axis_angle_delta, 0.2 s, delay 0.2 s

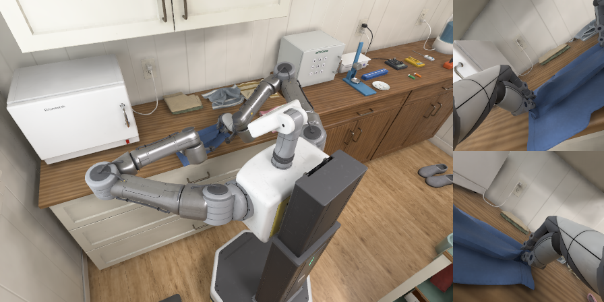R 546 -135 487, 54 -7 -84, 83 -10 54, 0, tips 16 38 134, 26 52 135, 9 55 137, -11 51 132. L 534 100 492, 44 -5 -90, -89 11 -44, 0, tips 17 -41 134, 27 -53 135, 8 -52 135, -11 -51 131. Base. Camera -277 522 1375, 54 -46 -71, -63 -78 3

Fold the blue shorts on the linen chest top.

right position: -0.2 0.0 -0.2; rotation: -0.68 0.63 -0.38 0.1; thumb: 0.4 3.5 -1.6; index: -0.7 -2.0 -1.0; middle: -0.4 -1.4 -0.7; ring: 0.0 0.0 0.0
left position: -0.2 0.1 -0.4; rotation: 0.68 0.30 0.67 0.1; thumb: 0.5 -3.6 -1.7; index: -0.8 2.0 -1.0; middle: -0.3 1.0 -0.6; ring: 0.0 0.0 0.0
